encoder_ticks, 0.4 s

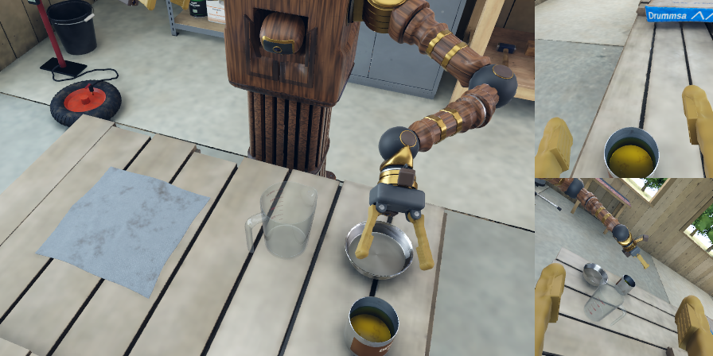R joints 138 89 65 131 -20 -42 105, 336 -184 1183, 21 96 -16, 91 -14 39, 100. L joints 71 61 107 99 18 53 86, 659 388 977, 91 19 -37, 29 -93 22, 100. Torso joints 342. Camera 1131 336 1624, -64 -24 -73, -35 94 0
3624,3065,2791,3540,1824,1569,3238,100,2852,2736,3266,3179,2254,2651,3021,100,342

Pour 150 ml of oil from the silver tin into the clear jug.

3624,3064,2792,3539,1825,1567,3239,100,2854,2630,3222,3123,2308,2839,2967,100,341
